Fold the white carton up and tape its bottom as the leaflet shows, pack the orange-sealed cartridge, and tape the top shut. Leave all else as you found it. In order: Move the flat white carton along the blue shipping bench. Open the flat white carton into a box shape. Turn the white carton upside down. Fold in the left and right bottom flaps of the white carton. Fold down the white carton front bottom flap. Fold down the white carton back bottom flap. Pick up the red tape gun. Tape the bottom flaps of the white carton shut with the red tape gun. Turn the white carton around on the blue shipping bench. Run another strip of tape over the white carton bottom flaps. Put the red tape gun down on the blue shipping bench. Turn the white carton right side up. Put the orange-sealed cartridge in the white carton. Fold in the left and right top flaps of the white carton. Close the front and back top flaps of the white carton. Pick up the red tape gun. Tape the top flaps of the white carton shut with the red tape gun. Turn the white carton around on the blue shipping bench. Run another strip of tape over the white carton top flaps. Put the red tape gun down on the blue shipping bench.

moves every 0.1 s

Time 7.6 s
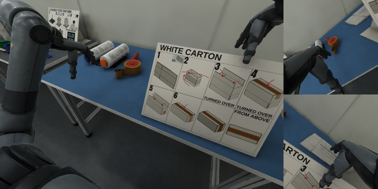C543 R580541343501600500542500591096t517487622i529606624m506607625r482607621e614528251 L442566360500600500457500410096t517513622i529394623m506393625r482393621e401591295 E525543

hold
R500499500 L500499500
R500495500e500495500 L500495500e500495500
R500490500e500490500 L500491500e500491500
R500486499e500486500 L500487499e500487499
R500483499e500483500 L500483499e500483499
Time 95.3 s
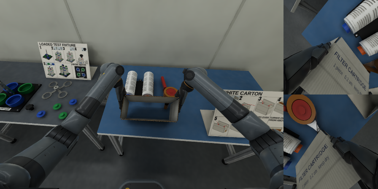C551 R534641354410544496544586475030t561602573i534645592m506653601r478643598e600596278 L491641357587546482549415519028t558397574i533359598m506347601r478355596e432606286 E500550

R517505501498501503500t496501501i500498504m500497503r500498503 L491504505i500501499m500503503r501505506e495499500
R520498495503500502500t495502501i500498503r500499501 L482497500504499496500i500499499m500502502r501505506
R520490492508500501500t497501500m500501498r500502498 L479490496508499497500i500497499m500498498r500499499
R516482488516500499500t499500500m500503497r500503497 L482483490515499498500m500497497r500496496
R511476484523500498500t501500500r500502497 L486476485523500498500i500499500
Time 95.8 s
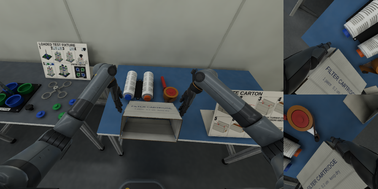C551 R544639352410543501542589483027t558603574i533643596m506651603r478644598e607595269 L484639357589544486545412510028t558397574i533357596m506348603r478359600e425608279 E500550

R508474481526500498500t500501500r500502497 L489474483527500498500r500497497
R508475480527500498500e520498447 L490475482528500497500
R507478480528500498500t501500500r500502497 L490477482528501497500
R506481482527500498500t499501500 L490480483527501498500
R504488489518500499500t499501500 L493488489518500498500
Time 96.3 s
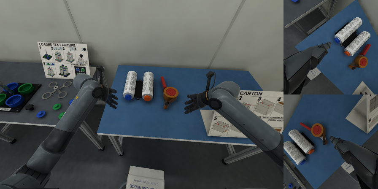C551 R548626343412541523546584529029t560603574i533643596m506653601r478642600e617593241 L478626348590542509542417464028t558397574i533358597m506347602r478356597e413615255 E500550

R502496496t498501500 L497496496
Rt501500500
Rr500503497
R500501501
Rt499500500r500503497
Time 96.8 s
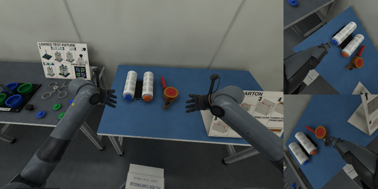C551 R549625342412539525546582534029t560603574i533643596m506653601r478644598e617593237 L478625347591540511541418459028t558397574i533358597m506347602r478356597e413616250 E500550

R500499498t498501500r500502497
R500499498 L500500499
hold
R500500500r500501498
Rt501500500r500501498
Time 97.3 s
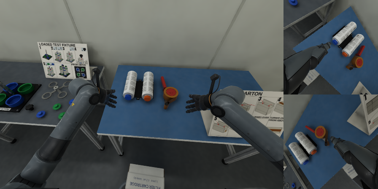C551 R549625341412539525546582534028t558603574i533643596m506653601r478643599e617593237 L478625347591540511541418459028t558397574i533358597m506347602r478356597e413616250 E500550

Rr500502497
Rr500502497 E500503
E500520
Rt499500500 E500546
E500567
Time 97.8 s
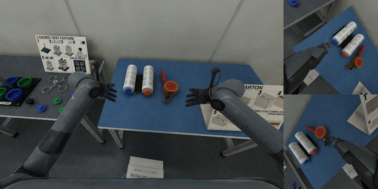C555 R549623342412539525546582534028t559603574i533643596m506653601r478641601e617591238 L478623348591540511541418459028t558397574i533358597m506347602r478356597e413615252 E500555

Rt499500500 E500568
E500547
hold
hold
hold
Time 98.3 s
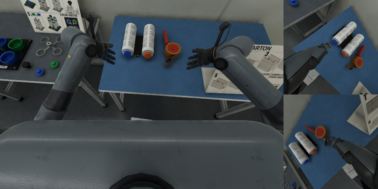C569 R549619346412539525546582534028t558603574i533643596m506653601r478641601e617587242 L478619352591540511541418459028t558397574i533358597m506347602r478356597e413611256 E500569

hold
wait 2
E500498
E500483
E500458
E500437
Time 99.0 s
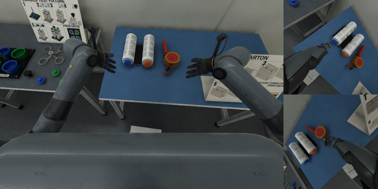C563 R549621344412539525546582534028t558603574i533643596m506653601r478641601e617589240 L478621350591540511541418459028t558397574i533358597m506347602r478356597e413612254 E500563

E500436
E500455
hold
hold
hold
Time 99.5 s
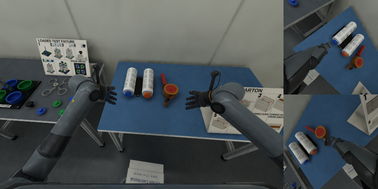C552 R549624342412539525546582534028t558603574i533643596m506653601r478641601e617592237 L478624347591540511541418459028t558397574i533358597m506347602r478356597e413616251 E500552

hold
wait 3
B494500500
B484500500
R500499497501500500500 B473500500
B463500499
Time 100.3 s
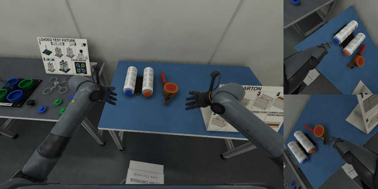C552 R549625341412539525546582534028t558603574i533643596m506653601r478641601e617592236 L478625347591540511541418460028t558397574i533358597m506347602r478356597e413616249 E500552

B453500499
B446500499
B440500500
B437500500
B435500500
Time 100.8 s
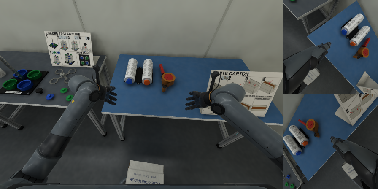C552 R549624341412539525546582534028t558603574i533643596m506653601r478641601e617592237 L478624347591540511541418459028t558397574i533358597m506347602r478356597e413616250 E500552

B436500500
B437500500
B442500500
B448500500
B457500500
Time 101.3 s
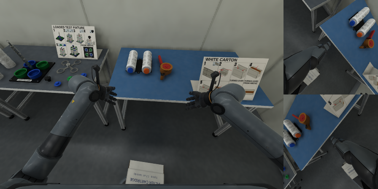C552 R549624342412539526546582534028t558603574i533643596m506653601r478642601e617593235 L478624348591540511541419459028t558397574i533358597m506347602r478356597e413616249 E500552

B466500500
B476500500
B487500500
hold
hold
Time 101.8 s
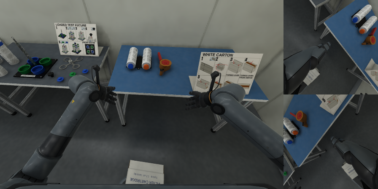C552 R549624342412539526546582535028t558603574i533643596m506653601r478642601e617593238 L478624348591540512541419459028t558397574i533358597m506347602r478356597e413616252 E500552

hold
hold
hold
hold
R500503500e500503500 L500503500e500503500
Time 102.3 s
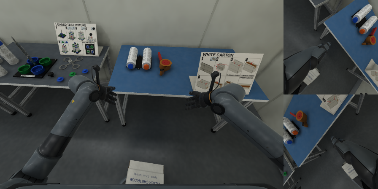C552 R549624342412539525546582534028t558603574i533643596m506653601r478642601e617593237 L478624347591540511541418459028t558397574i533358597m506347602r478356597e413616251 E500552

R500509501e500509500 L500509501e500509500
R500515501e500515500 L500515501e500515500
R500520500e500519500 L500520500e500519500
R500524499e499522499 L500524499e500521498
R500525499e499522499 L500525499e500521498
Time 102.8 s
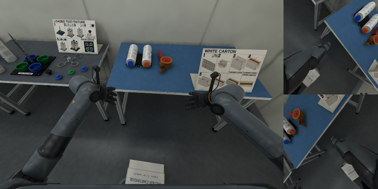C552 R549625342412539525546582534028t558603574i533643596m506653601r478642600e617593237 L478625347591540511541418459028t558397574i533358597m506347602r478356597e413616251 E500552

R500522500e500521500 L500522500e500521499
R500521500e500521500 L500522500e501521500
R500519500e500521500 L500520500e500521500
R500521500e500521500 L500521500e500521500
R500522500e500521500 L500521500e500521500
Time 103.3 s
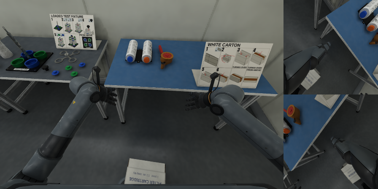C552 R549626342412539525546582534028t558603574i533643596m506653601r478642600e617593237 L478626347591540511541418459028t558397574i533358597m506347602r478356597e413616250 E500552

R500521500e500521500 L500521500e500521500
R500520500e500521500 L500520500e500521500
R500519500e500520500 L500519500e500520501
R500520500e500520500 L500519500e500520500
R500520500e500520500 L500520500e500520500
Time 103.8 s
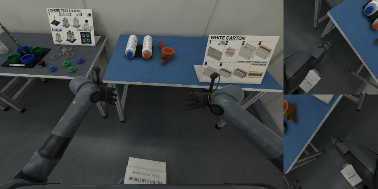C552 R549626342412539525546582534028t558603574i533643596m506653601r478642600e617593237 L478626347591540511541418459028t558397574i533358597m506347602r478356597e413616250 E500552

R500519500e500520500 L500520500e500520500
R500519500e500520500 L500519500e500520500
R499517500e501519501 L500517500e500520501
R500512500e502516501 L500512500e499518502
R500506500e501509501 Le499510502
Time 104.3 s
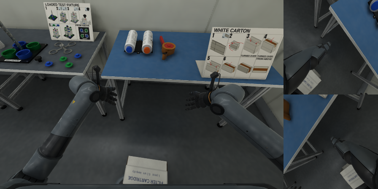C552 R549625342412539526546582534028t558603574i533643596m506653601r478642600e617593237 L478625347591540511541418459028t558397574i533358597m506347602r478356597e413616251 E500552

hold
hold
hold
hold
R501518489497500500500 L498519490497500500500
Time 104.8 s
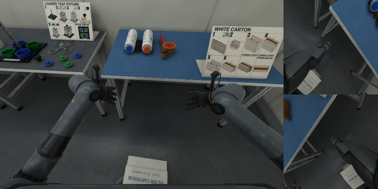C552 R549624342412539525546582534028t558603574i533643596m506653601r478642600e617592237 L478624347591540511541418459028t558397574i533358597m506347602r478356597e413616251 E500552

R502535477495501500500 L497536480495501501500
R503541472494501501500 L497542476494501501500
R503540474494501501500 L496541477494501500500
R503542475493501500500 L496542478493501500500
R502542475493501500500 L497541478494501501500
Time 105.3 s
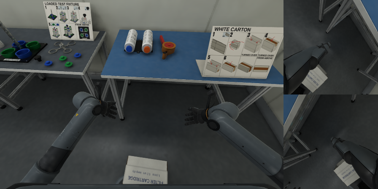C552 R550645328412541522546586524028t558603574i533643596m506653601r478642600e615594227 L476645336591542505541415468028t558397574i533358597m506347602r478356597e412617239 E500552

R502542474494501501500 L497542478494501501500
R503541473494501501500 L497541478494501501500
R503542473493501500500e496502489 L496542477493501501500
R503542474493501500500 L496543477493501501500
R502541475494501500500 L497542477494501501500
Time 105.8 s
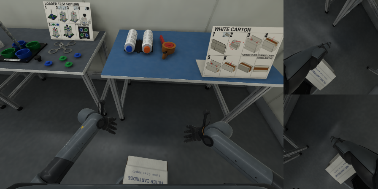C552 R551669314411542519545588513028t558603574i533643596m506653601r478642600e612597220 L474669323590543498541412477028t558397574i533358597m506347602r478356597e413617231 E500552

R501541474493502500500 L497542476494501501500
R501541473493501500500 L498541476493501501500
R500542473493501500500 L497541476493500501500e502501497
R499541474493501501500 L498541476493500501500
R498541474492501501500 L498541474492500502500
